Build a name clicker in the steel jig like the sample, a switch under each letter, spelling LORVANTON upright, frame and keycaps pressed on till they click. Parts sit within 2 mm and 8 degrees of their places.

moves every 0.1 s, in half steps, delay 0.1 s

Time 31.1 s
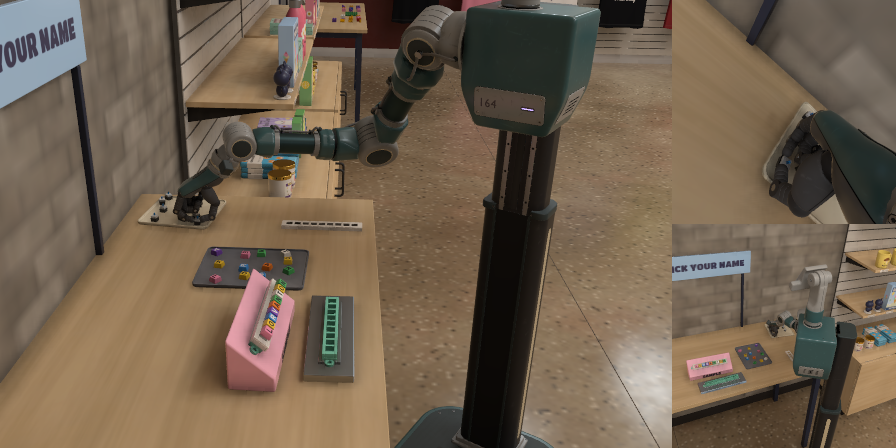C525 R421670621500600501400500497004t518533606i518559607m506544572r490540564l479539558e524626645

R502480498m500500497r500500497l501501498
R506462498500498500500m500500497r500500497l500500498
R528458491m500500497r500500497l500500498
R561468483i501493497m500500497r500500497l500500498
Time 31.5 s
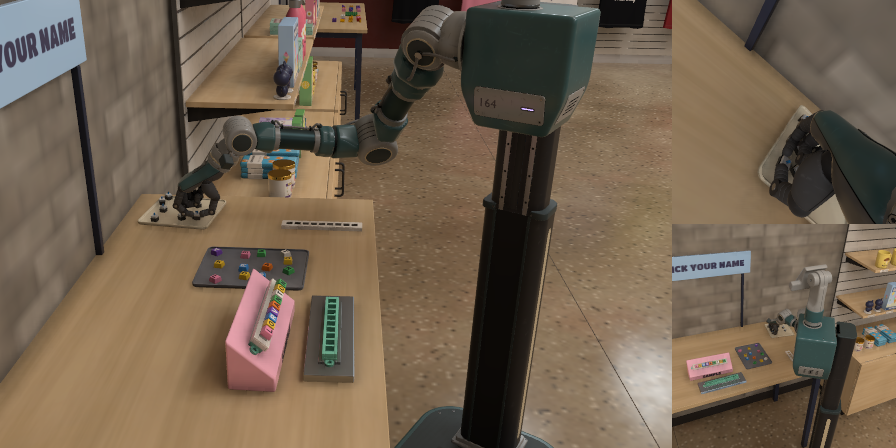C525 R421666621500600501400500496004t518533606i518559608m506544568r490540561l479540555e524625646

R598480469
R618482458t499505497m500500497r500501498l500501498
R629484444
R627486438
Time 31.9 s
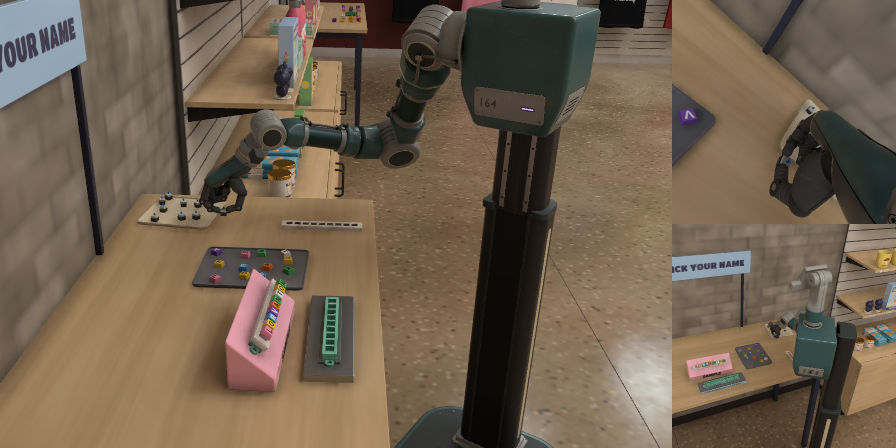C525 R440661614499600501400499496004t518533606i518559608m506544565r490541558l479540552e537627647

R622490430498502498500m500501498r499501499l500501499e585506490
R616492424e559484519
R612494413e534472534
R609494409r500501499e519480523
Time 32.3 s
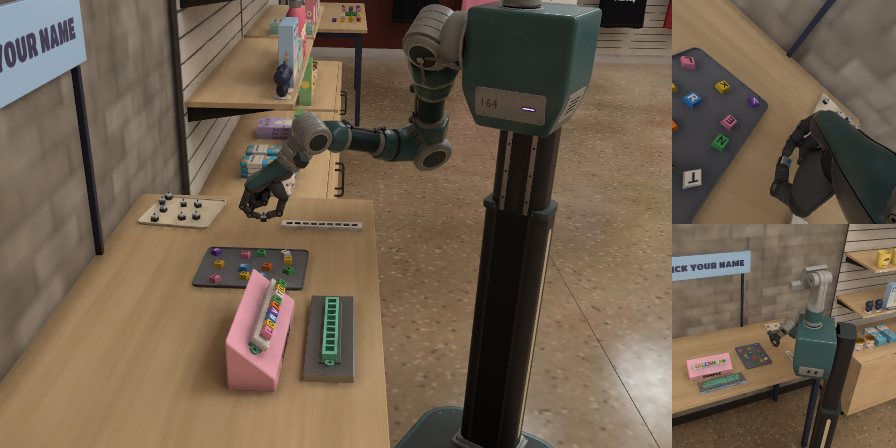C525 R464659601499600500400499498004t518533606i518559608m506545563r490542557l478541551e554628647

R603494401500500498500e502496504
R595494395e493516480
R586496386e472530463
R578496382e469542438
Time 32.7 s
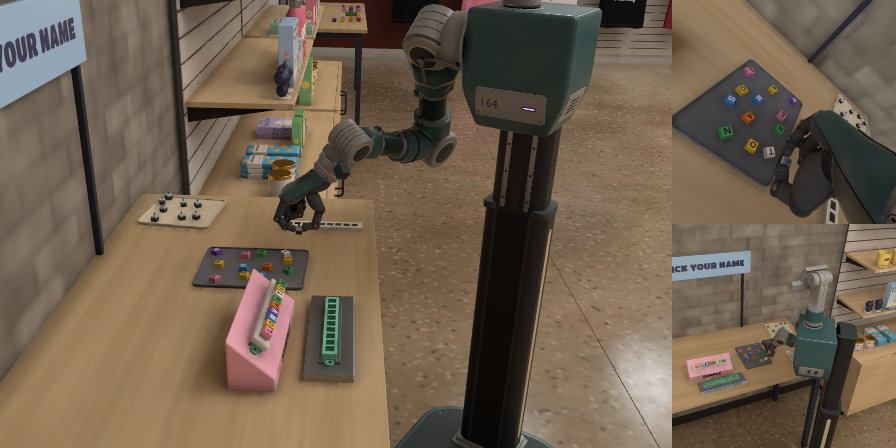C525 R484657581500600500400500498004t518533606i518559608m506545562r490542556l478541551e557627648

R570496377500502500500e458548422
R562498375e455552404
R552500370e462550384
R543500368e481544367
